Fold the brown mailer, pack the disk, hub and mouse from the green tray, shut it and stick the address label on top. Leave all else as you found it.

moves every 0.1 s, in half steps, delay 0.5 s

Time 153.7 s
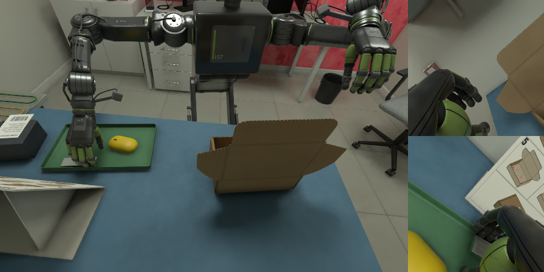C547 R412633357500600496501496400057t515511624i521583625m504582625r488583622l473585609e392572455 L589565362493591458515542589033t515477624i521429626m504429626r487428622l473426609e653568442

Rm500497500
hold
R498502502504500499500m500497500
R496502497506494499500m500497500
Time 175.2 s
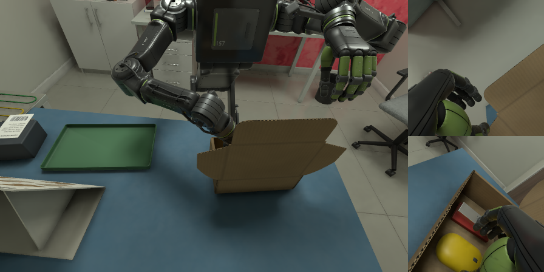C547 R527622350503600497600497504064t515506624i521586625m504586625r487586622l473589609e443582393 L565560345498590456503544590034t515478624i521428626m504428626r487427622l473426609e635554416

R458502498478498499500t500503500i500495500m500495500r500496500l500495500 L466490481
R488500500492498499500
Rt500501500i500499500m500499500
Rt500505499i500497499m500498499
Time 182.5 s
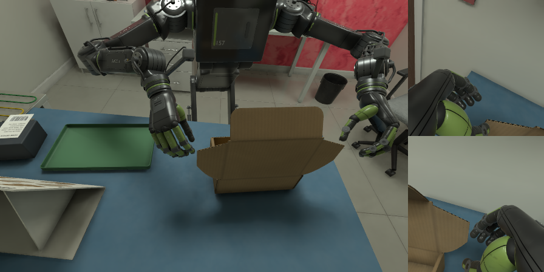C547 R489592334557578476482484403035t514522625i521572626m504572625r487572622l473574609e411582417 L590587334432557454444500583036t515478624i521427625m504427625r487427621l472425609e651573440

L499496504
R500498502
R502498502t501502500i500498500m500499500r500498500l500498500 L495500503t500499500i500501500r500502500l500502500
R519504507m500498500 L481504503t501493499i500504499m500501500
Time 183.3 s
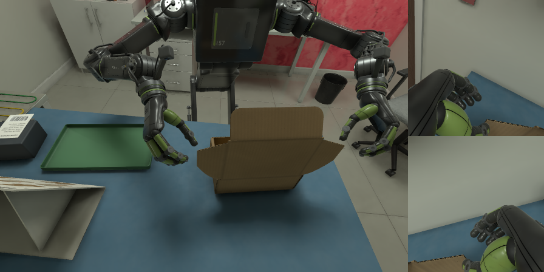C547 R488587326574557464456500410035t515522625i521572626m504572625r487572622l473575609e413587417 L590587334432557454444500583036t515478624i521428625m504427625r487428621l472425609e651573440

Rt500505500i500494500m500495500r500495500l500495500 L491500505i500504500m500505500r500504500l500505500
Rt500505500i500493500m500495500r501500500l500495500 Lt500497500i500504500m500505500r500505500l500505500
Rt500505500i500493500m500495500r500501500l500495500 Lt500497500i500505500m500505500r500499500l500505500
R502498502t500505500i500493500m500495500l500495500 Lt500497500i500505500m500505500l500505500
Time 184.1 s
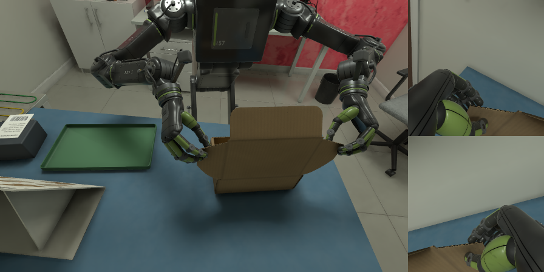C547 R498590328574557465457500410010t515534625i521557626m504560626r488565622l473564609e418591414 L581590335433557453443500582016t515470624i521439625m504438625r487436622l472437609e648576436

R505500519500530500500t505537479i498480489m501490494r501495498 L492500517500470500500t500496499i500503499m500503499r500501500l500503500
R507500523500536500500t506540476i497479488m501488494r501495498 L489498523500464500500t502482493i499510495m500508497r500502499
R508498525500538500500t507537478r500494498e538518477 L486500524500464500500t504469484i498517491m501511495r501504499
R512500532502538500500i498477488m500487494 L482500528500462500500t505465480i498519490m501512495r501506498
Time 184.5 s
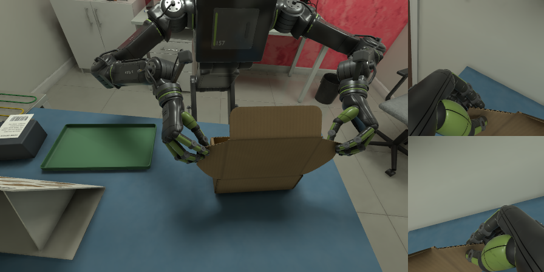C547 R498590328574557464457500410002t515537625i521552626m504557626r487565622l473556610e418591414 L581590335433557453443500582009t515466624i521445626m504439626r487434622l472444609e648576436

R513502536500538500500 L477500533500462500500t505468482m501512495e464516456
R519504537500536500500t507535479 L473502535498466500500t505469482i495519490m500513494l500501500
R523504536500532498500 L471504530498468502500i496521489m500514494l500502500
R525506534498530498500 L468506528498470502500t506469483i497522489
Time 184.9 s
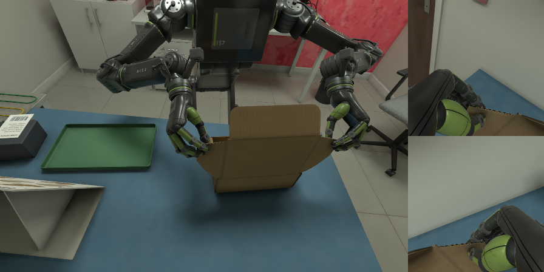C547 R499590332563557447436500423000t514542623i521551625m505557625r488564621l473551609e424595411 L580591339446558438425500566000t515460622i523449624m504441625r487435621l472447609e645580432

R528506530496528497500i498475487 L464506525498472502500
R533506527496522497500 L460506523496478501500
R533506525496518497500m500491495r500499500e567532497 L459508518493482503500t506469482i497524487r500502500
R535508521494510497500e558536506 L460508512493490503500
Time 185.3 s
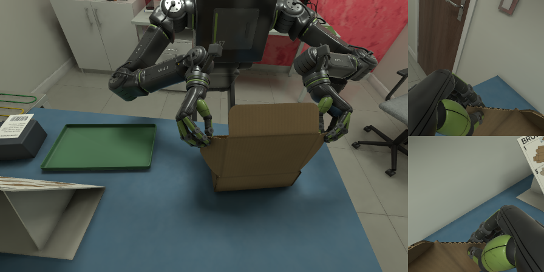C547 R501591339547557432418500443000t515542623i521552626m504556625r487561620l473551609e436600405 L576591345464557426410500543000t514458621i521448625m504443625r488436621l472448609e636584423

R534508517494502497500 L462508509494498501500m500508496r500501500
R525506512i497473486m501495498r500499500 L473508504
R515504506500496500500t503536479i497474487 Lt504467481i498526486m501505498r500502500
hold
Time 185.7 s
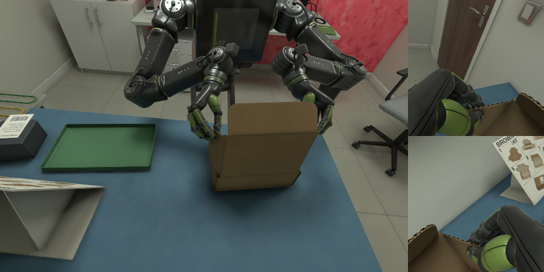C547 R506592344535553423409500459000t517541623i521553626m504553624r488558619l473551609e449605402 L570592350478553418403500526000t516458622i522447625m504446624r488440620l472449609e625589415

hold
Rt501537478m500496498r500499500
Lm500504498r500502500e495514503
Le489528508
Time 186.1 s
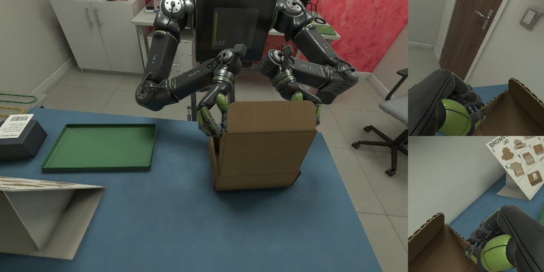C547 R510592346533550420407500462000t519541624i522554626m505552623r488557620l473551609e454608403 L566592351480550416403500523000t518460623i521446626m504448623r488442620l472449609e621591413

R512502504500496500500e505510507 L480500499498506502500e467560516
R509502509496500497500e516528518 L467496503494504501500e418620537
R506508515493502495500t500536479i497473486m500496499r500499500e520542531 L484506512494494501500t502466480i498525487r500502500e390644561
R505514519491498495500e509540536 L497518520494490501500e424602562
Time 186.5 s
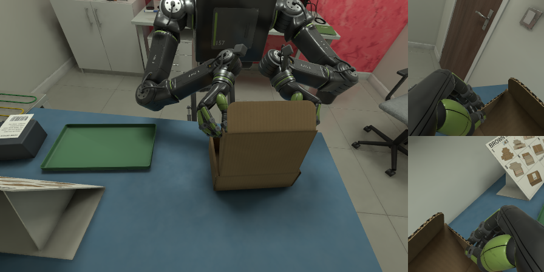C547 R509593346533550420407500462000t519541624i522554626m505552623r488557620l473551609e454608403 L566592351480550416403500523000t518460623i521446625m505448623r488443620l472449609e621591413

R506520517490496497500i497471485e495534536 L495522520490496501500t501467481i498528485e471554546
R507526509490494497500e487530536 L492524511488502502500e494534540
R508530503490490497500i497471484m500496498r500499500e479528537 L495530505490506503500r500502500e502530541
R505532497492486497500t501536479i498472486 L496532499492510501500e510526542
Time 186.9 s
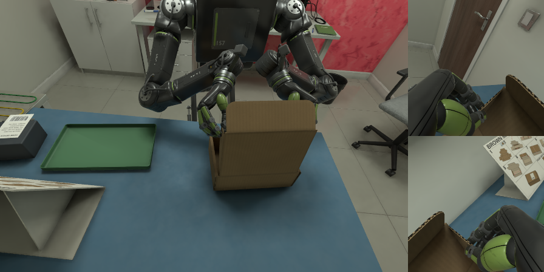C547 R509593346531548418406500465000t519541623i522555627m505553623r488556620l473551609e456610404 L564592351481548414402500522000t518460623i521445626m505447624r488445620l472449609e612605417

R503532494495484495500 L496534497494512501500e518520541
R503532494495482495500 L497534495494516501500i498526486m500504498r500502500e529512540
R503532496494482497500t501535479i497471484r500499500 L499532496494520501500e539506538
R503530496496482497500 L498532498496520501500
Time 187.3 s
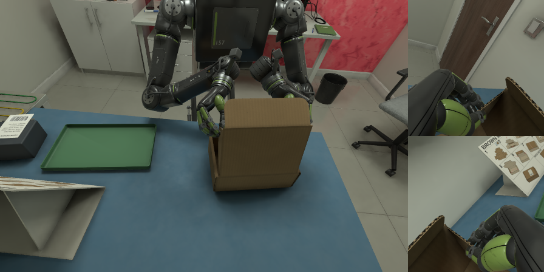C547 R509596349533539414407500464000t517541623i521554626m504553624r488555620l473551609e456617411 L564596354484540410401500517000t517459623i521446626m505447624r488446620l472449609e602620428

R502530498498482498500i497472486m501494497 L498532500495520503500r500502499
R502530498498482498500 L496534499497520504500
R504530499498484498500 L496534497498518502500
R504520499
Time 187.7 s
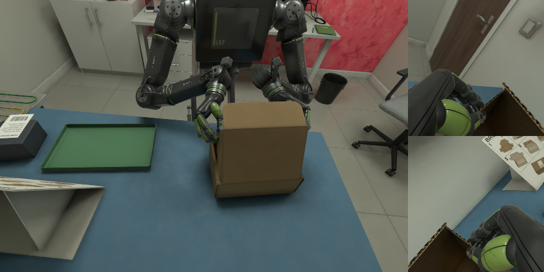C547 R508601349542531415411499455000t516541623i521555626m504554625r488554620l473551609e446620419 L566602354476532408403501525000t517460623i521446625m505447624r488449620l472449609e608625439

R506512499 L493516495504508501500
R507510497504494501500
hold
hold
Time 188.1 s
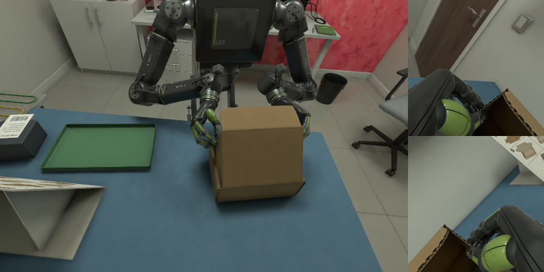C547 R507606348550527418415499448000t515541623i522555627m505555625r488554620l473551609e439621424 L566606355466526409406501535000t516460623i521446625m505446624r488450620l472449609e616625446

L495508495t501476489i499517492m500504498
L496504497t500494498i500504499m500501500r500501500
L500500500t500501500i500499500m500498500r500498500l500498500
R506508499t503536480i496471485r500499500 L501494504t500503500i501497500m500496500r500496500l500496500
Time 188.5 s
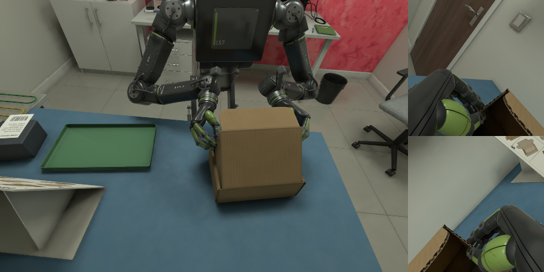C547 R507606349551526418415500447000t515540623i522555627m505555625r488554620l473551609e439621425 L566607355465525410407500536000t516460623i521446625m505446624r488450619l472449609e616625447

L500490512t500506500i500492500m500493500r500490501l500492500
L501486522t500517500i500483500m500485501r500484501l499483500e510494503
Ri496470483m500495497r500499500 L503482535i500481499m500486501r500486501l500482500e515494508
L512480540502504498500t500504501i500495500m500496501r500492501l500492500
L539482524514522490500t500504501i500497500m500495500r500491501l501492500
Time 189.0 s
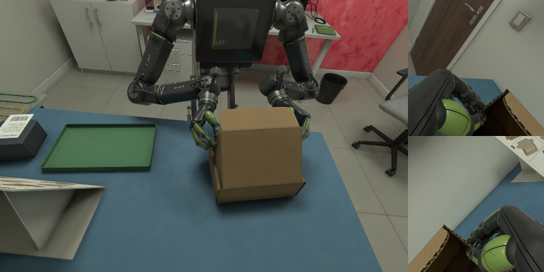C547 R507607348551526418415500447000t515540623i522555627m505555625r488554620l473551609e439621425 L566606356464527411407500537003t515463624i521445626m505445624r488450619l472448609e617624447

L564482501527540482500t500503501i500498501m500495500r500492501l500493500
Rt504537479m500497499r500499500 L572476490531550478500t500505500i500496500
L566470491534552477500t500501500i500499500m500498500l500498500
L548450491530552474500t500502500i500498500m500498500r500497500l500498500
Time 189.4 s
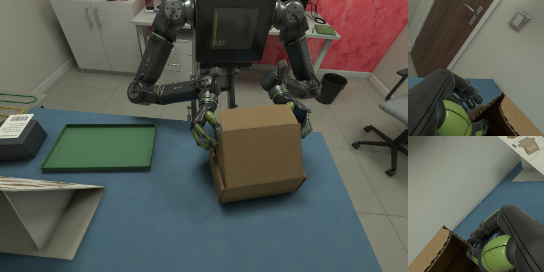C547 R508607348552526419416500446000t515540624i522553626m505553624r488552620l473551609e439621425 L567603362463528411408500538034t515478624i521427625m504430625r488434621l472430609e621623449

L528426486525552469500t500502500i500498500m500498500
L510410483519552466500t500503500i500497500m500497500r500497500l500497500
L496404483519554466500
L468416481519548468500t500503500i500498500m500498500r500498500l500498500
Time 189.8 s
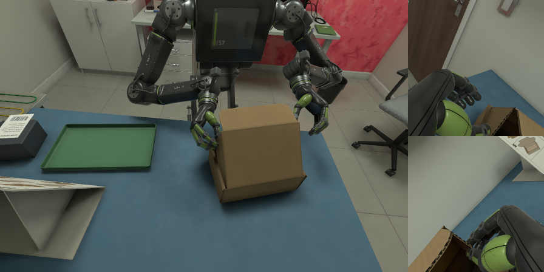C547 R508607348552526419416500446000t515540624i522553626m505553624r488552620l473551609e438621425 L579600363445549432423502564040t515481625i521425626m504425625r488425622l472423609e646599455

L437434475517542466500t500503500i500498500m500498500r500498500l500498500e450462380
L406464468513530465500i500498500m500498500r500498500l500498500
L382488465509518467500t500503500i500497500m500497500r500497500l500498500
L372502465508510469500l500498500
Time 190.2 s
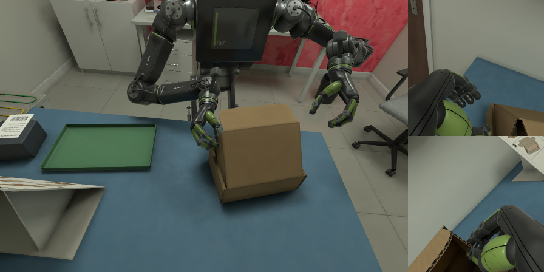C547 R508607348552526419416500446000t515540624i522553626m505553624r488551620l473551609e438621425 L584585361439572466454503589045t515483625i521423626m504423626r488422622l472420609e652580447

L369506467507510469500t500503500i500497500m500497500r500497500l500497500
L372516474507510469500
L376524480507510469500
L417518490503506478500e417474462
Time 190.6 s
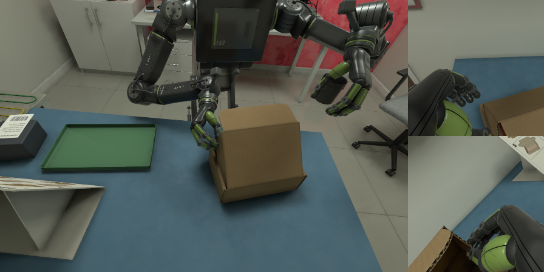C547 R508607348552526419416500446000t515540624i522553626m505553624r488551620l473551609e438621425 L572575357451587490479499598050t515486625i521421626m504421626r488420622l472418610e642574426

Re494496497 L468506499e469486488
Ri496471483m500498499r501499500
hold
hold
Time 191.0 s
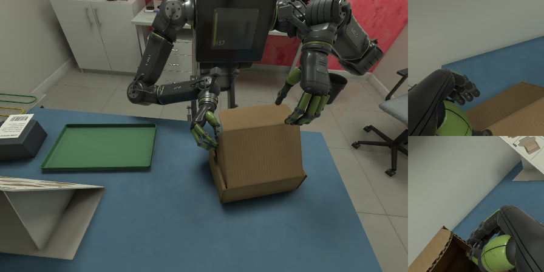C547 R508607348552526419416500446000t515540624i522553626m505553624r488551620l473551609e438621425 L545577350473596500487497599056t515489625i521418626m504418626r488417622l472415609e617567404

hold
L500498500
hold
hold
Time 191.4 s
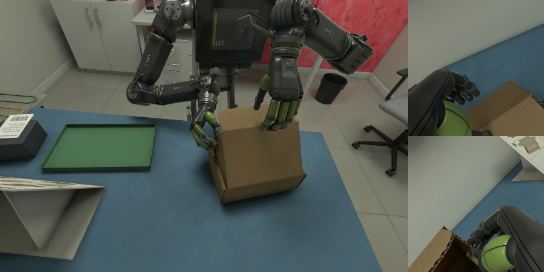C547 R508607348552526419416500446000t515540624i522553626m505553624r488551620l473551609e438620425 L535580349483599502489496599057t515489625i521417626m504417625r488417622l472414610e606563399

hold
L501516518500488500500
L501534535502478500500
Rt506537479i496470483m499499500r500499499 L501548533500484500500
Rt504529486i497477488m500499500 L501554522494494499500
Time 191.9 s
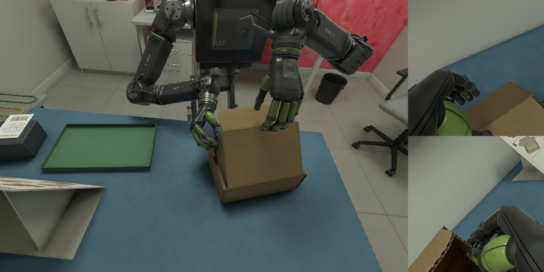C547 R508607348552526419416500446000t515540624i522553626m505553624r489551620l473551609e438620425 L535580349483598502489497599057t515489625i521417626m504417625r488417622l472414610e606563399

R502502502t501510497i499492497r500499500 L500552514486500496500
R500498502t500499500i500501500m501501500r500502501l500501500 L498546512479500495500
R498494502t500497500i500503500m500503500r500504501l500504500 L499528508484500496500
R495490503t501496500i500505500m500506500r500506500l500505500 L499512504
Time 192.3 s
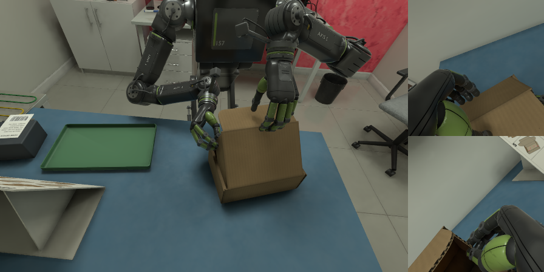C547 R508607348552526419416500446000t515540624i522553626m505553624r489550619l473551609e438620425 L535587354482598500479496598057t515489625i521417626m504417625r488417622l472414610e607567399

R492486511t501485500i500514499m500517501r500515501l499517500
R491484521t501481499i500518499l499517500
R487480533t502482499i499514500r499512501l500515500
R479478537502496502500t503490499i499503500m499501500r499506501l500506500 L502502500498500500500t501497500
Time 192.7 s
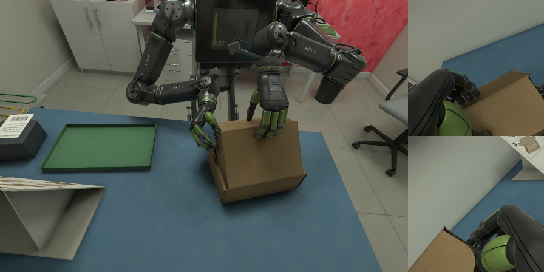C547 R508608348553528420416500445002t514537624i522554626m505554624r489551620l473551609e438620425 L534595355485598489479507597057t515489625i521417626m504417625r488417622l472414610e608572401

R460478514508476511500t504489499i499503500m499504500r499508501l500507500e413442512
R443482486517454521500t505490499i500505500m499506500r500508500l500507500e365386511 Lt501495500
R436484471523442525500t503493500 Lt500495499
R440488467524440528500t500501501i500505500m500505500r500506500l500505499 Lt500494499
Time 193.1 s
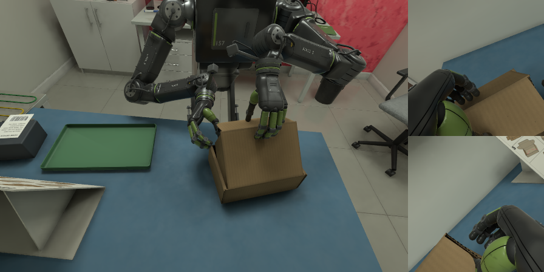C547 R506605351553528420417500445032t513523624i522570625m505570625r488566621l472568610e436620426 L534595355485598489479508597060t514493625i521417626m504417625r488417622l472414610e609573401

R453488461514444528500t498505502
R467488451502446531500t498503501i500504500m500504500r500504500l500504500 Lt500496500
R484492441491448535500r500503500l500503500
R497496435483450536500t500498500i500504500m500504500r500504500l500503500 L504500501
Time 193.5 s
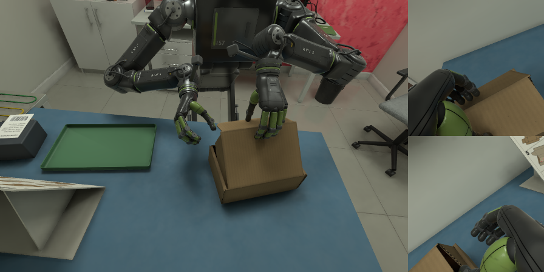C547 R497602353566540437432497427050t517510623i521575625m504575625r488575621l472578610e419608428 L534596355485598488479508597060t515492624i521417626m504417625r488417622l472414610e609573401

R511502439481452536500l500503500 Lm499501500
R520502442481452536500l500502500
R535500451479450535500t500497500i500503500m500503500r500503500l500503500e540478433 Lt499496501
R549500456477450535500t500498500i500502500m500502500r500502500l500501500
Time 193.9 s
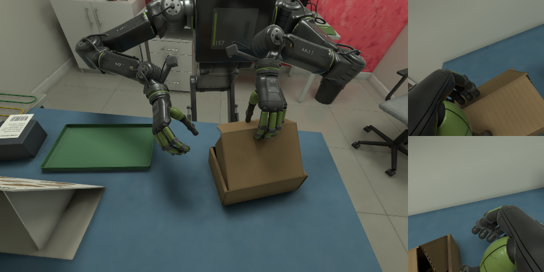C547 R488601343573563473473490404053t515512624i521581625m504580625r488581621l472583609e403581429 L534596355485598488479509597057t516489624i521417626m504417626r488417622l472414610e609573401

R560502464477450537500t500496500i500504500m500504500r500504500l501501500
R565504469478448539500t500498500i500502500m500502500r500502500l500501500 Lm500501499
R569502471478448539500t500495500i500504500m500504500r500504500l500505499 Lt499497500
R568502473477448537500t500498500i500502500m500502500r500502500l500503500
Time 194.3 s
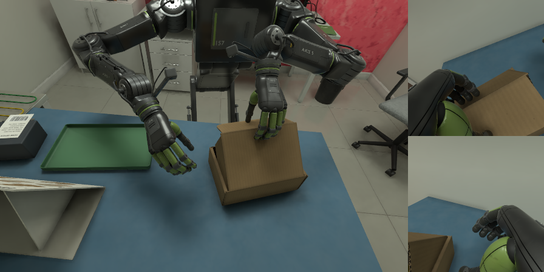C547 R490602332563576487509476403057t515511624i521583625m504583625r487584622l472586609e407577420 L534596355485598488479509597057t516489624i521417626m504417626r488417622l472414610e609573401

R568504473477448537500t500495500i500505500m500505500r500505500l500504499
R568504473479448537500t500498500i500502500m500502500r500502500l500501500 Lm501500500
R568504475479448537500t500495500i500505500m500505500r500505500l500504498 Lt498497499
R566508479477448537500t500498500i500502500m500502500r500502500l500502499
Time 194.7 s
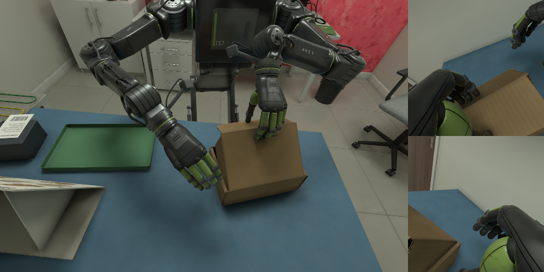C547 R504604323540591495557471423066t515507624i521587625m504587625r487588622l472590609e424575402 L534596355485598488479509597056t516489625i521417626m504417625r488417622l472414610e609573401

R560520488474448529500t500495500i500505500m500505500r500505500l500504498
R553532497473446518500t500497500i500502500m500502500r500502500l500501500
R545548510471444506500t500495500i500505500m500505500r500505500l500503499e547522495
R537560521470442496500i500503500r500503500l500503499
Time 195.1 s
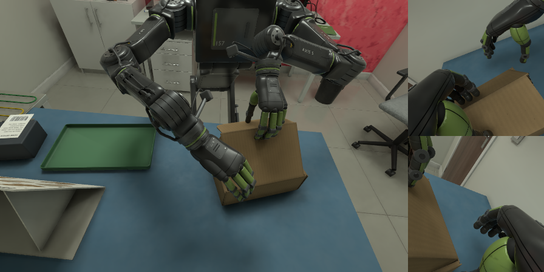C547 R518606317516598492588482456074t515503624i521592625m504591626r487592622l473593608e446572389 L534596355485598488479508597056t516489625i521417626m504417625r488417622l472414610e609573401

R520562527479458495500 Lt498498500
R503550533
R496530526 L500510500490500499500
R495518518502500500500 L501526496479500495500
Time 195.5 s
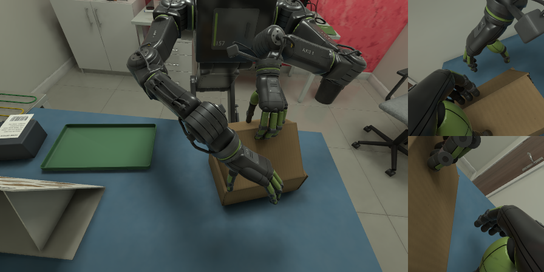C547 R529611315507598479599492492082t515498624i521596626m504595626r487596622l473596606e460571386 L534596355485598488479508597056t515489624i521417626m505417625r488417622l472414610e609573401

Rt507500501 L504536488477502495500
R499516508t508500501 L507538483480502495500e513520510
Rt510500501 L507540483484500498500t500495501e509520509
Rt511501501i504499500 L504542486486498498500e505520507
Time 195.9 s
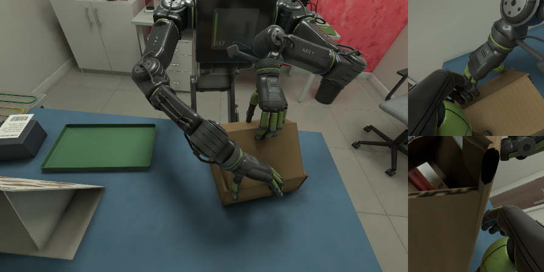C547 R532622319515594469598490517088t509495624i519599625m504598626r487599622l473599605e459580388 L534597355485598486479511597058t514490624i521417626m505417625r488417622l472414610e609574401

Rt512501501 L503532490t501495501e503514505
Rt513501501i505499500 L503514496496500499500t501498500m499499501e500506502
Rt514501501 Lt501493499i500503499m499502500r500505500l500506500e500506502
Rt514502501i505500501 L500502500
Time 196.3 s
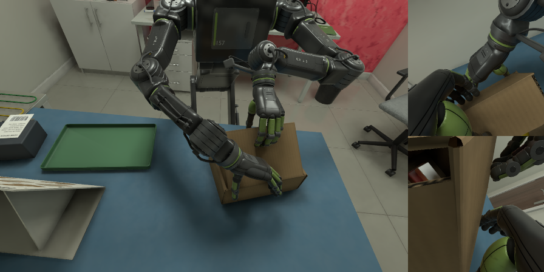C547 R532622320516594469598489517090t509494624i518599625m504598626r487599622l473599605e459580388 L535603352488596473480524595058t514491624i521417626m505417625r488417622l472414610e610577403

Rt512502501i504499501 Li500503500r500501500
Ri504499501 Lr499500500
Lm501501500
Rt509503501i503498501 Lr500501500
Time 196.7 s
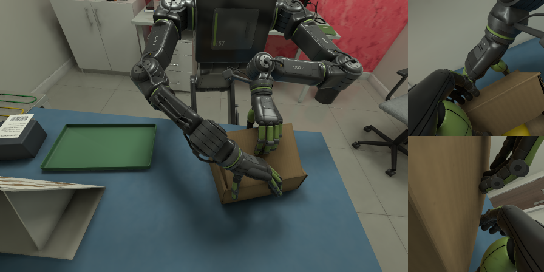C547 R532622320515594469598490518089t511494624i520598625m504598626r487599622l473599605e460580388 L535608350489594468480529594059t515491625i521417626m504416625r488417622l472415610e611579404

Rt509503500 L500502500t501495500
Rt502505501i500497501m500499500 L506508503498502500500
Rt500510502i499494501m500498500 L509516507494504499500t501497500i500499500m500500501
Rt500514502i499491501m500496500 L508524511492502497500t500499500
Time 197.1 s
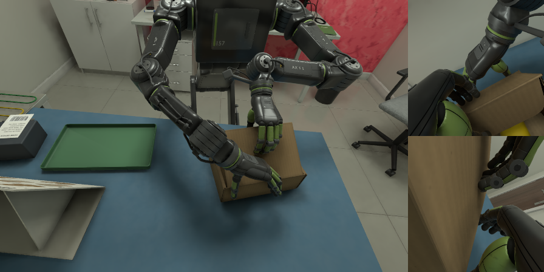C547 R532622320516594470598489518091t516494624i522600625m504598626r487599622l473599605e460580388 L536608350489594468480529593055t514489624i521420625m504418625r487419622l472420610e611580404

Rt501510501i501493501m500497500 L504526515492500497500t499499500
Rt502504500m500499500 L499522522503496492500t499499500m500501499r500501500
Rt502497500i502499501m500501500 L496516526514494490500t499500500i500499500m500500499r500499500l500498500
Rt501495500i502501500m500502500 L495514521525496495500t500501500i500497500m500499499r500497500l500496500
Rt500490499i501504499m500503500 L497514518532498503500i500499500r500499500
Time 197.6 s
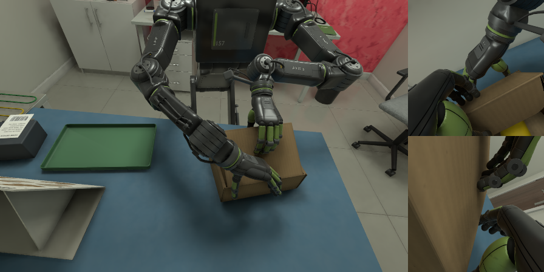C547 R532623320516594470598489518084t513499625i519599626m504597626r487599622l473599605e459581388 L536610351489593465482533593056t516489624i521419625m505417625r488419621l472420610e613582405

Ri501504499 L498512514534500505500t501502500i500494500m500498500r500495500l500493500e496494497
Ri501504499 L498512512533500507500t501502500i500493500m499498500r500494500l500491498
Rt500498499 L499510508531500507500i500493500m499499501r499494500l500492498
Ri501502499 L499512506527500506500t500501500i500498500m498501501r500498500
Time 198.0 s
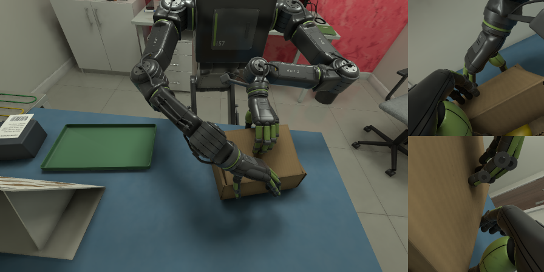C547 R532624320516594470598489517076t515504626i520595626m504596626r487599622l473599605e459581388 L536613355495594468482531593065t515494624i521416625m505412625r488415622l472419610e610583404

L499510504521500505500t500499500
Ri501501500 L500508502516500504500m498503501r500501500
L500506502510500501500m499503501
Lm499504501
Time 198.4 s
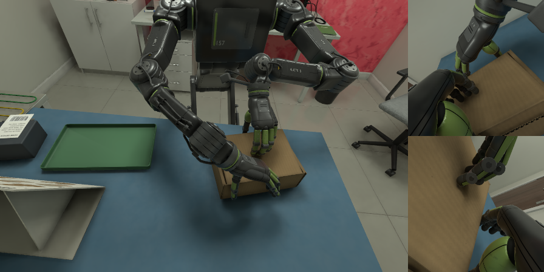C547 R532624320515594470598490517087t515496625i520598625m504598626r487599622l473599605e459581388 L536615358492599487481511597074t515498624i521410625m505407624r488410622l472410609e610582404

Ri501500500 Lm500504501
Ri501499500
R500490502500502500500t500501500i501498500r500498500l500498501 L501504506m500505501
R496452499502510500500t500508501i500495501m500498500 L501484506
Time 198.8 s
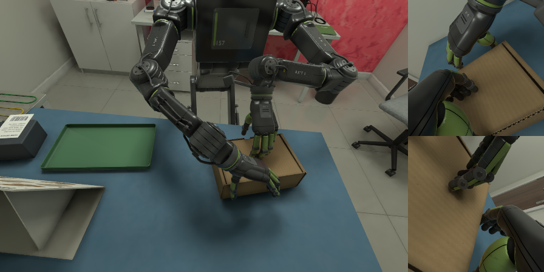C547 R532624321515594470598490517089t515495624i521600625m504598626r487599622l473599605e459581388 L535616358488599503481495598076t515498624i521408625m504406625r488408622l472408608e609582403

R490418499506522501500t501518502i499491502m500495500r500495500l500496502 L501462504504502501500t500497500i500503500m500507501r500503500l500501500
R481426503513538496500t501531500i499484502m500491500 L511460495500514502500t500495501i500502500m500499500
R470456510520552491500t500499499i500498499m500496500r500496500l500496502e449474505 L520474491496528501500t500486500i499507500m500501499r500505500l500503501
R462474511524558487500m500498500r500497500 L526482490496534501500t500494500i500503500m500502499
R460478512524558485500t499487499i500502499m500497500r500495500l500496501 L526484490496534499500t500485499i500508500m500507499r500505500l499502500
